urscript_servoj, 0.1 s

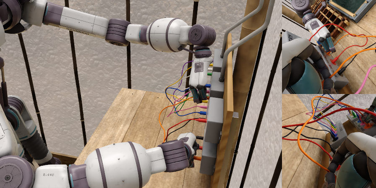R joints 42 44 -37 80 99 -50 -82, 759 -257 112, 44 21 -87, 19 93 31, 0, tips 27 48 132, 28 67 134, 9 56 78. L joints 76 11 -58 62 79 -80 -72, 804 -77 259, 30 6 -95, 30 94 16, 0, tips 28 -47 132, 28 -66 134, 9 -56 79. Torso joints 569. Base. Camera 572 -1038 872, -1 85 -52, 100 2 0
servoj([0.7350, 0.7602, -0.6383, 1.3939, 1.7279, -0.8698, -1.4358]) # right
rq_move(255) # right
set_thumb([0.027, 0.048, 0.132]) # right
set_index([0.028, 0.067, 0.134]) # right
set_middle([0.009, 0.056, 0.078]) # right
servoj([1.3186, 0.1928, -1.0060, 1.0859, 1.3716, -1.3898, -1.2531]) # left
rq_move(255) # left
set_thumb([0.028, -0.047, 0.132]) # left
set_index([0.028, -0.066, 0.134]) # left
set_middle([0.009, -0.056, 0.079]) # left
set_torso([0.569])
set_base([0.000, 0.000, 0.0000])

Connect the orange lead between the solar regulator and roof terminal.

servoj([0.7552, 0.7407, -0.6388, 1.3438, 1.7370, -0.8883, -1.4572]) # right
set_thumb([0.026, 0.064, 0.124]) # right
set_index([0.031, 0.052, 0.126]) # right
set_middle([0.009, 0.055, 0.079]) # right
servoj([1.3287, 0.1669, -1.0065, 1.0192, 1.3762, -1.3881, -1.2852]) # left
set_thumb([0.026, -0.062, 0.125]) # left
set_index([0.031, -0.052, 0.126]) # left
set_base([0.000, 0.000, -0.0002])
